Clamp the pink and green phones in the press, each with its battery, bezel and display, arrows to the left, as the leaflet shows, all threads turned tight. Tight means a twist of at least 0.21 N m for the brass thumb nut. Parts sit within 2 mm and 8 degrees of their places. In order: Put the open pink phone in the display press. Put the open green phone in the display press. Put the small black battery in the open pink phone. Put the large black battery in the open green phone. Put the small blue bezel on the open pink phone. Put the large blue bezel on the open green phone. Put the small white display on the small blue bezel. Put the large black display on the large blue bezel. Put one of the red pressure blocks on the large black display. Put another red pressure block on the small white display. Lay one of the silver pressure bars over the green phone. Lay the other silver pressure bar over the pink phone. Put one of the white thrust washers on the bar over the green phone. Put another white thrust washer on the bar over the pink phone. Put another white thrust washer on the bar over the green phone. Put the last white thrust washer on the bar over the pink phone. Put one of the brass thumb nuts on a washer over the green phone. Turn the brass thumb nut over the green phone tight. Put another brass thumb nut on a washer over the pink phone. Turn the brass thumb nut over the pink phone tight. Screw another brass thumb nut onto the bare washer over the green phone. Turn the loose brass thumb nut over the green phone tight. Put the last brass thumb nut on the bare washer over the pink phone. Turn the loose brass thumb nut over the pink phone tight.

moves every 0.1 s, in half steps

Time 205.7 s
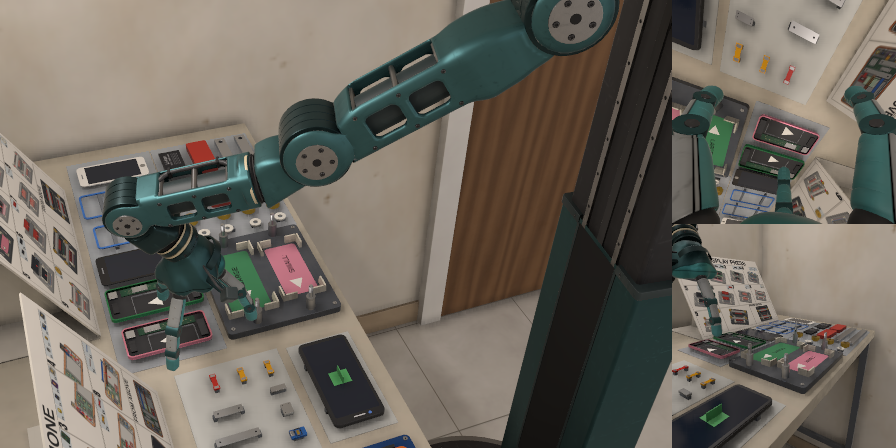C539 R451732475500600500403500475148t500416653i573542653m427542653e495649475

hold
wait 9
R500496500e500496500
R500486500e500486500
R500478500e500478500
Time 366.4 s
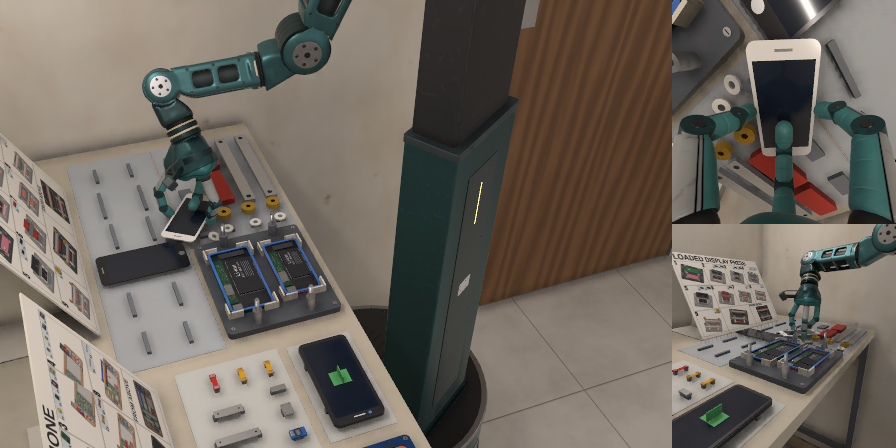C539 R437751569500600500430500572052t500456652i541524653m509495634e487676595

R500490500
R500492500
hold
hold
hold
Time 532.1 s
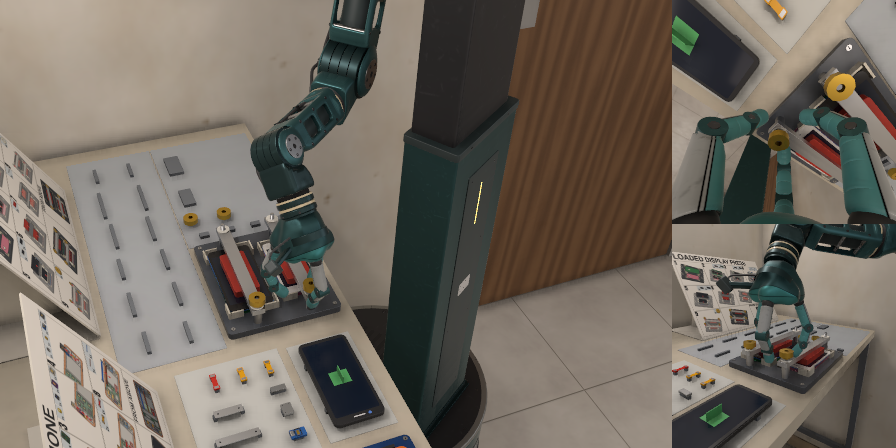C539 R493740502501600501444500583048t500471652i526515652m467519653e509678576

R556498549499494502500t500499500m508496499
R505500574499494502500
R448502559501494498500m501499500
R429500504500494497500i493496498
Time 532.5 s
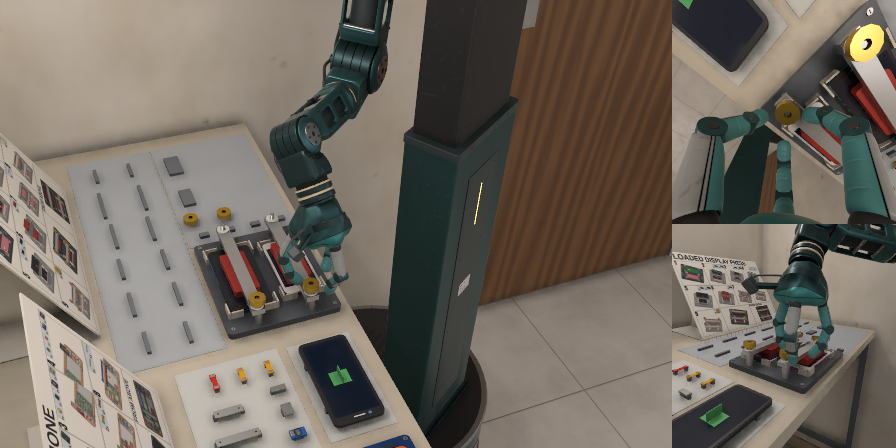C539 R495740512499600500440500580045t500470652i528516653m474515652e512681586

R449500442501494498500i498499499
R491502423500496503500t500508499
R554502448502494501500t500505499
R576500502500494500500t500501500i500500501
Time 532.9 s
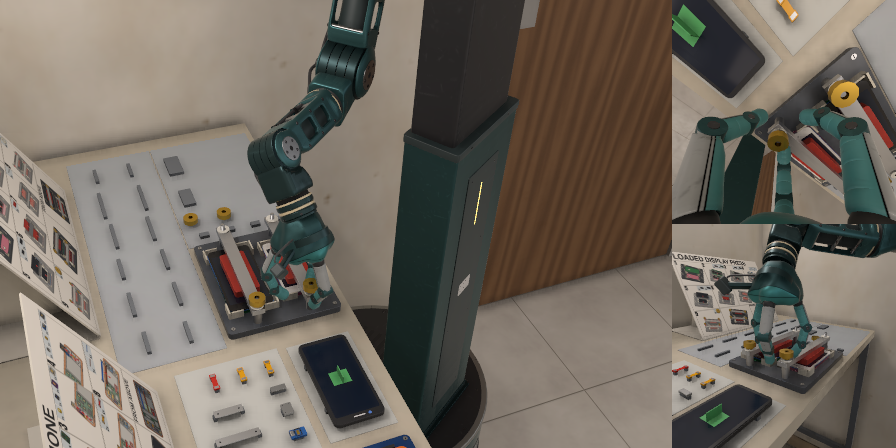C539 R493740501500600501436499577049t500470652i526515652m466520654e508678575

R554498555497494500500m509495498
R499500574497494500500m504498499
R442502554501494498500m501500500
R428500496501496498500i493496498
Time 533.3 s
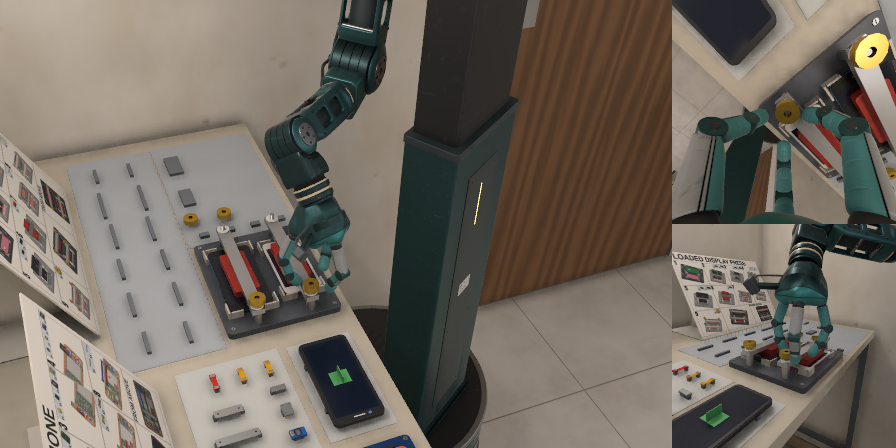C539 R494740512500600499432500574044t500470652i528516653m474515652e511681584

R455502436501494498500i498499499
R497502420500496503500t500508498
R559502454502494501500t500505499
R577498511500494500500t500501500
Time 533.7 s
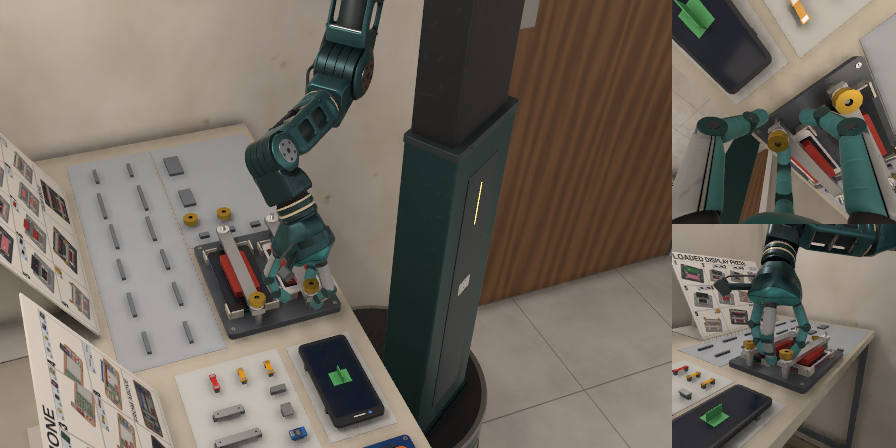C539 R493740501500600501429499570049t500470652i526515652m466520654e507677574

R549496562497496500500m509495498
R492500574497496500500
R438504546501494498500m501499500
R428502489501494498500i493496498
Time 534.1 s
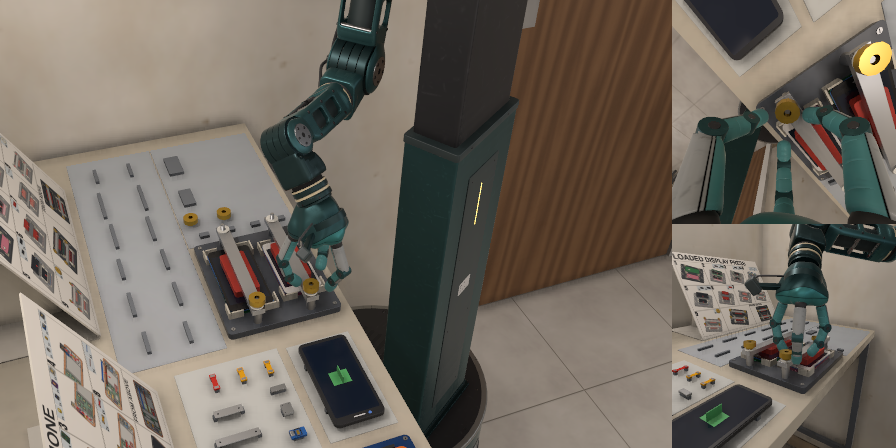C539 R494740512500600499426500567044t500470653i528516653m474515652e510680583

R459500432501494498500i498499500
R505500421500496503500t500508498
R564500461502494501500
R577500518500494500500
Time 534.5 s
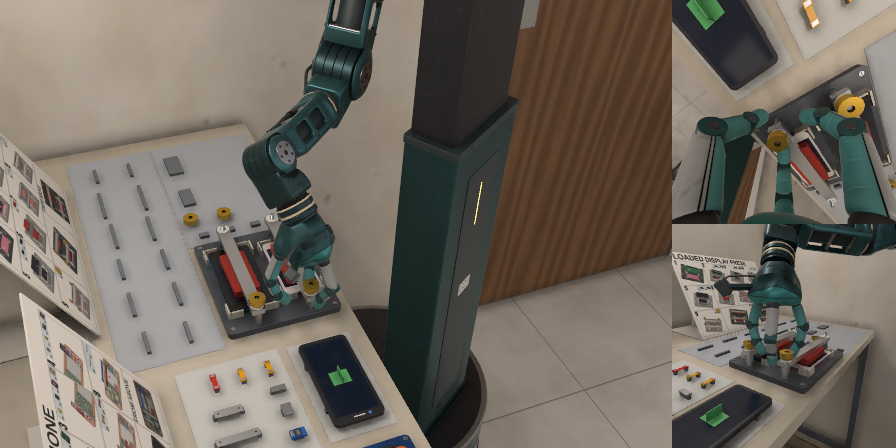C539 R494740501500600501423499564049t500470652i526515653m466520654e507677573

R543498565497494500500m509495498
R486498572498494499500t500499500
R436502539501494498500m501500499
R429502481501494498500i493496498
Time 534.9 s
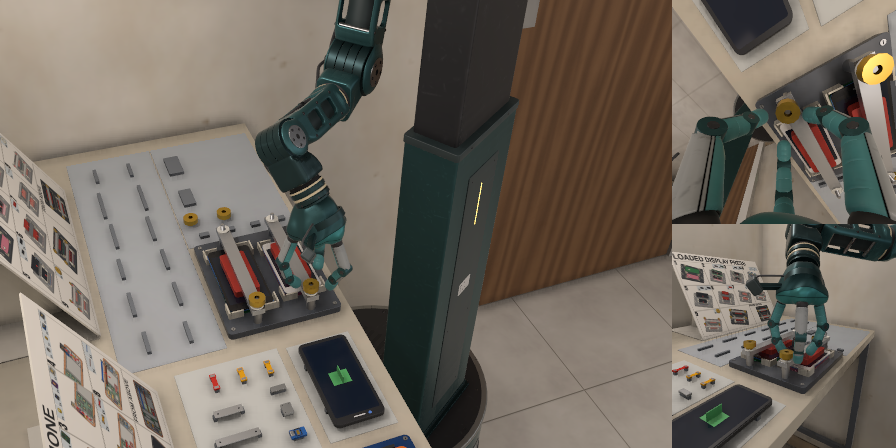C539 R493740512500600499420500560045t500470652i528516653m474515652e509680581

R466502429500494500500i498499499m499500500
R512500424500496503500t500508499
R568500469502496501500
R576498525500494500500
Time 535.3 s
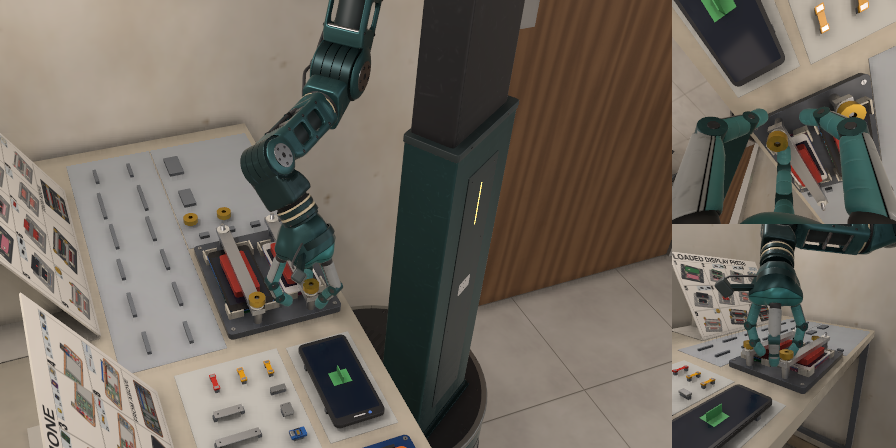C539 R494740501500600501417499556050t500470653i526515652m465520654e506676571

R538496569497494500500m510494498
R478500569498494499500m503498499
R429506534503494500500t500499500
R431502475501496498500i492496498
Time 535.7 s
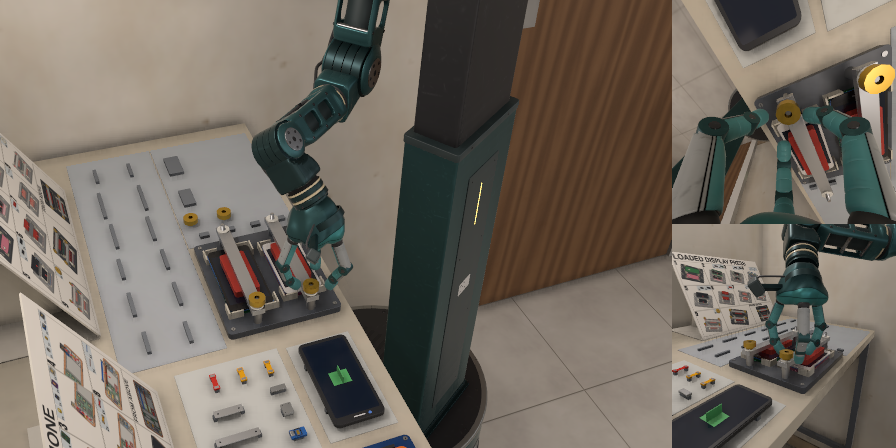C539 R493740511500600500414500552044t500470653i528516653m474515652e508679579

R474500428501496498500i498499500
R519498422498496503500t500508498
R570500473502494501500
R564500515500496500500t500501500m502499500
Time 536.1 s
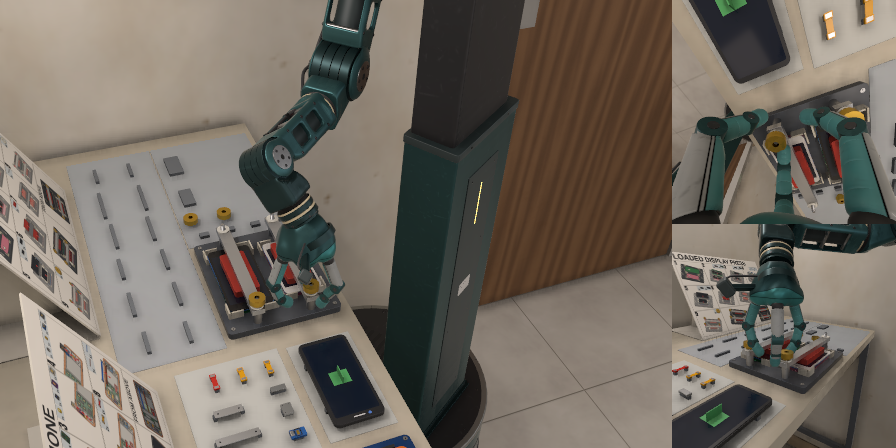C539 R494740501500600501412499548050t500470652i526515653m466520654e505675570

R515498534m509495498
R474498531
Rm501499500
R490502500
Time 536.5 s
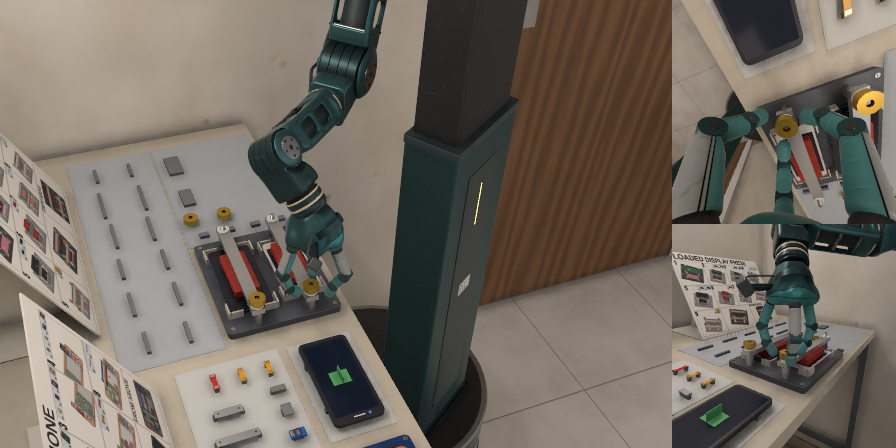C539 R495740507500600500412500547044t500470653i526515653m474515652e506677574

hold
hold
Rt500505500i495497500m504498500
hold
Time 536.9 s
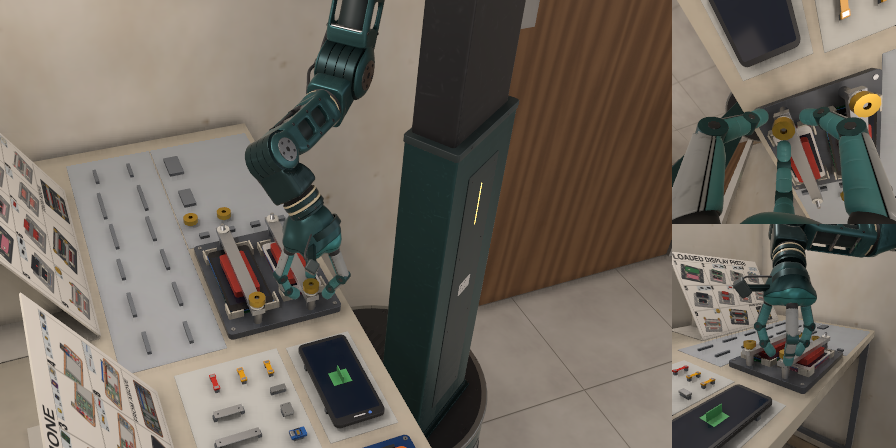C539 R494740506500600500412500548042t500471653i525515653m475515652e506677574

Rt500505500i495497500m504498500
Rt500505500i495497500m504498500
Rt500505500i495497500m504498500
Rt500505500i495497500m504498500
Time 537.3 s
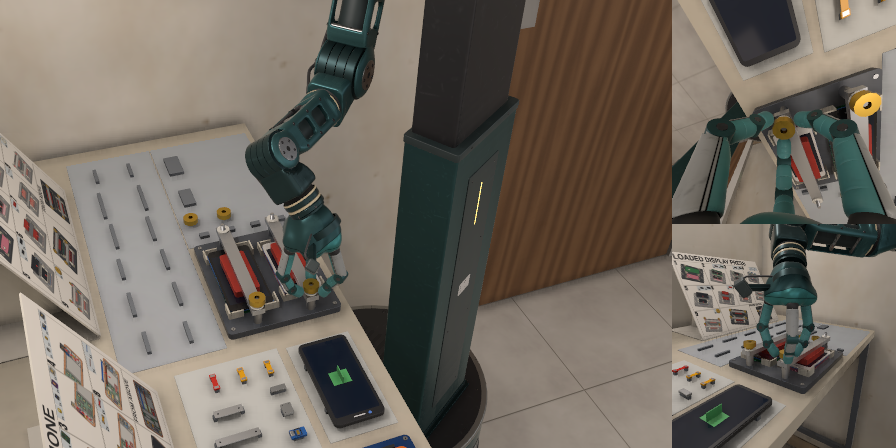C539 R494740506500600500412500548028t500478653i519511653m479512652e506677574

Rt500505500i495497500m504497500
Rt500501500i497498500m504497500
Ri499499499m502499500
Rt500511495i486492492m512493494
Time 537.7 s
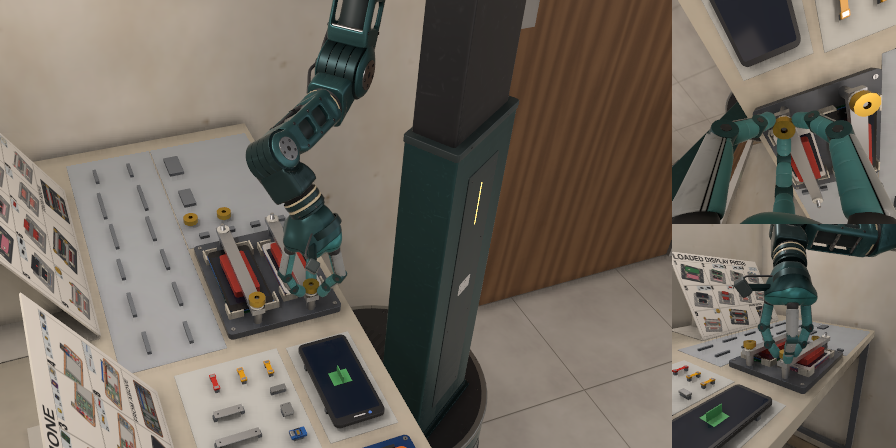C539 R494740506500600500412500548024t500479653i517510654m482510653e506677574

Rt500520490i476486484m522487486
Rt500520490i476486485
hold
Rt500519490i476486484m523487485
R500500503t500521489i473484482m526485483
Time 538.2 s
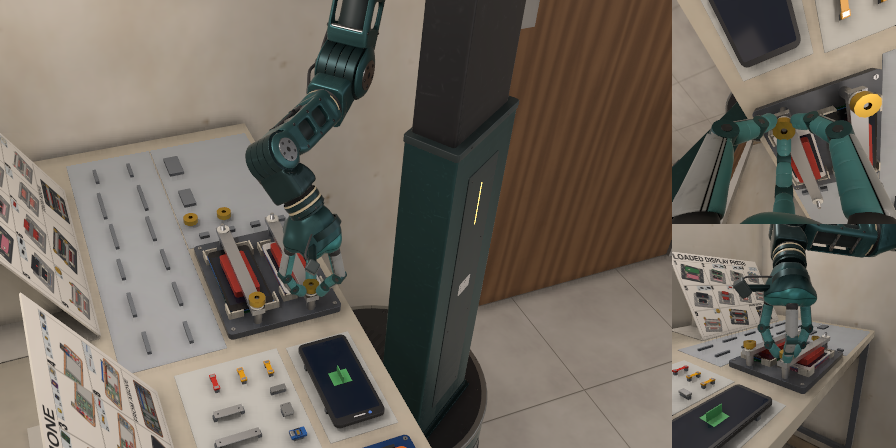C539 R494740506500600500412500548020t500482652i515509652m483510652e506677574

Rt500524487i470483479m529483480
Rt500525486i469482478m530483479
R500500503m530483478
Ri470482478
R500502503
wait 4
R500502503500514500500
R500502503500540500500
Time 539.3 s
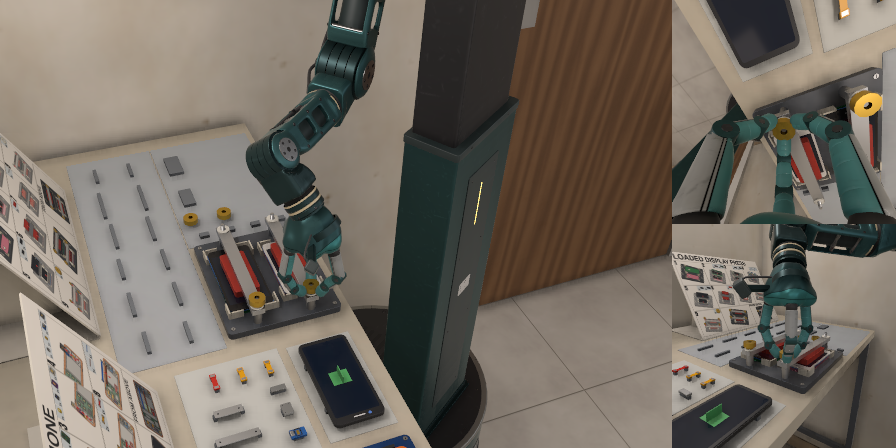C539 R494740506500600500414500551019t500482652i515509652m483510652e507677575

R500502503500564500500
R500502503500580500500
R502502504500590500500
R502502504500594500500
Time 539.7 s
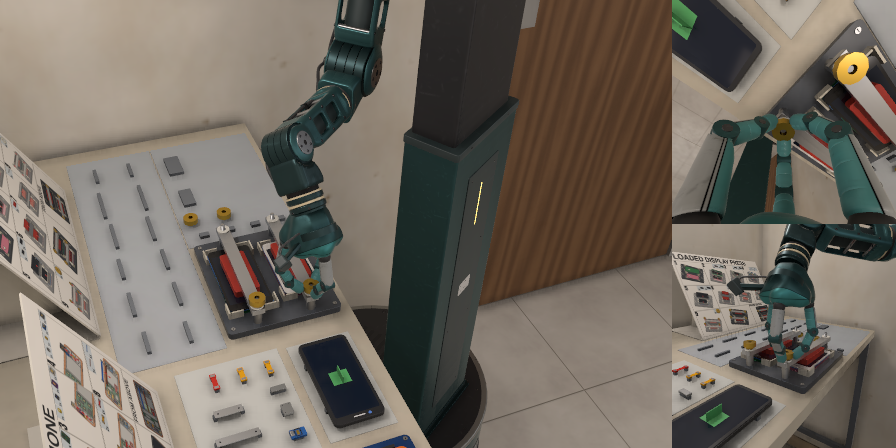C539 R494740506500600500452499588019t500483652i514508652m483510652e511680582

R505502504498582499500
R506502502497560500500
R504500498499536502500i471484479
R501500496500518500500
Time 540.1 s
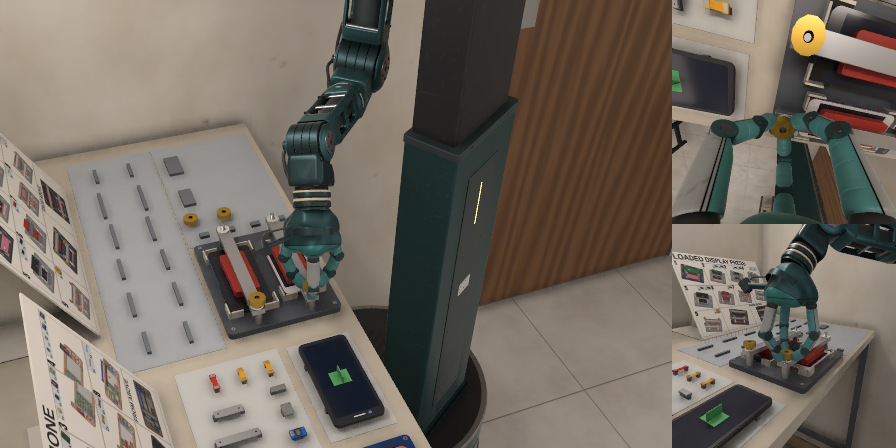C539 R494740507500600500494500600020t500481652i515509652m484509651e514681586

hold
Ri468482477m528484480
hold
Rt500512494i482490491m515491492
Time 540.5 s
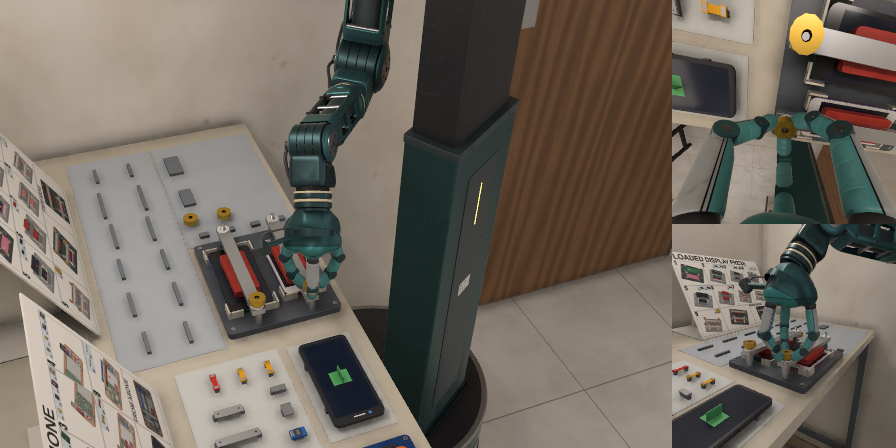C539 R494740506500600500496500600019t500483652i517510653m485509651e514681586

Rt500501500i499500500m501500500
Rt500499500i501500500m499500500
Rt500499500i501501500m499501500
Rt500498499i501501499m499501499
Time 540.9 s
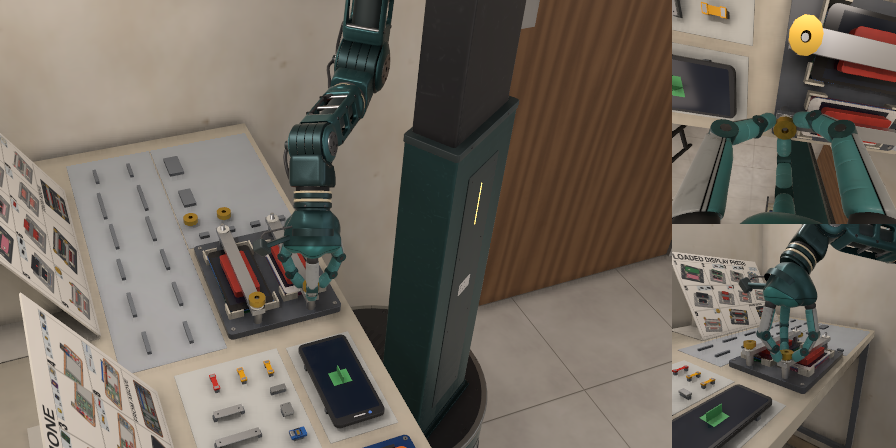C539 R494740506500600500497500600025t500480652i519511653m482510652e514681586

R499502502t500498499i502501499m499501499
Rt500492500i506503500m494504500
Ri505503500m492505500
Rm494503501
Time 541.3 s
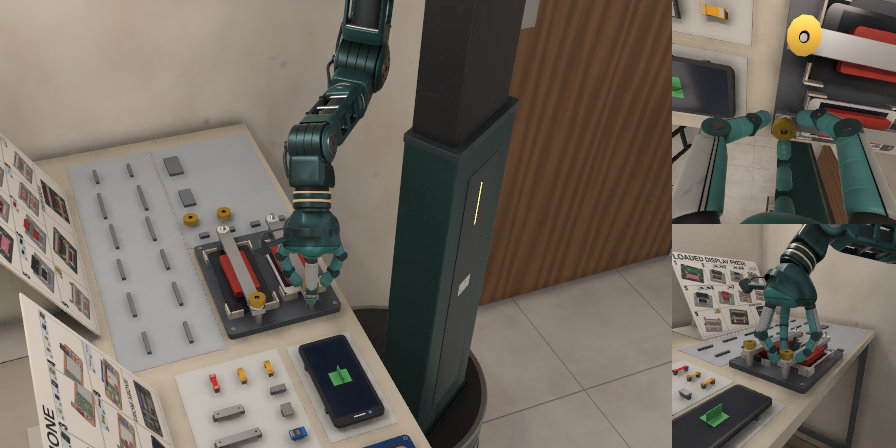C539 R494741506500600500497500600038t500473652i523514653m476514652e514681587

Rt500499500m498501501
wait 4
R502500501
hold
hold
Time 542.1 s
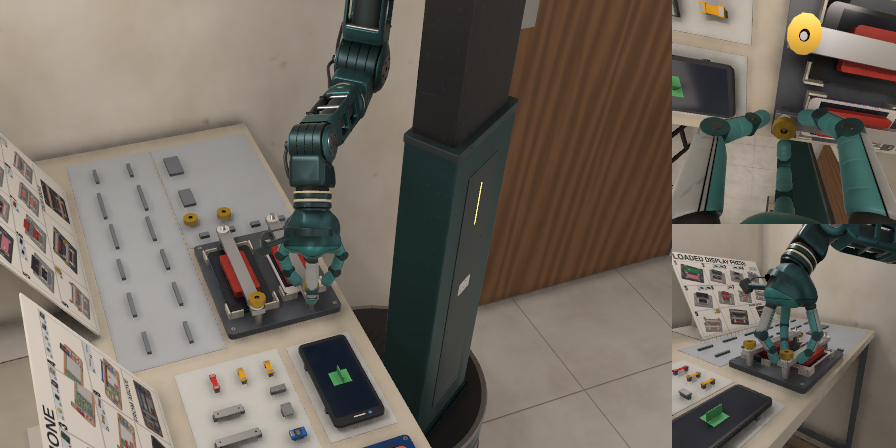C539 R494741506500600500497500600039t500472652i524514653m475514652e514681587

hold
R499500502500482500500
R499502502500460500500
R500500500500434500500
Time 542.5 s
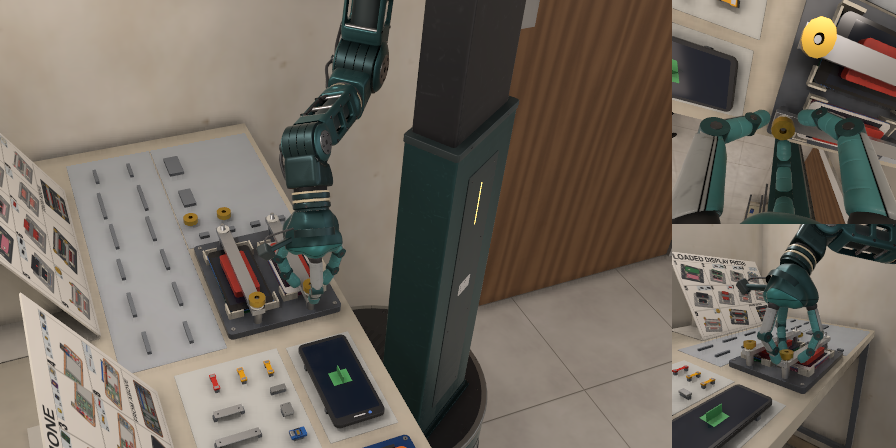C539 R494741507500600500477500597039t500472652i524514653m475514652e514681586

R500500500500414500500
R498500499500406500500
R500500497500408500500
R500498497500424500500
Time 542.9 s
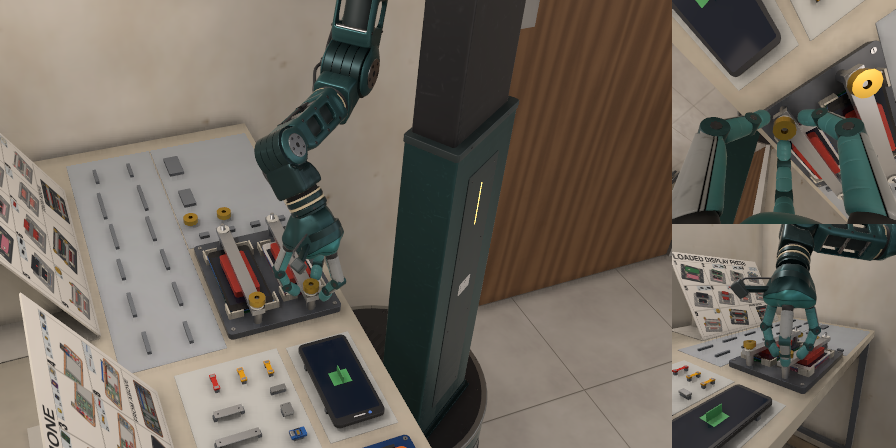C539 R494741506499600500422500562039t500472652i524514653m475514652e509679579

R498498499501446498500
R500500500501472498500
R500500500
hold
hold
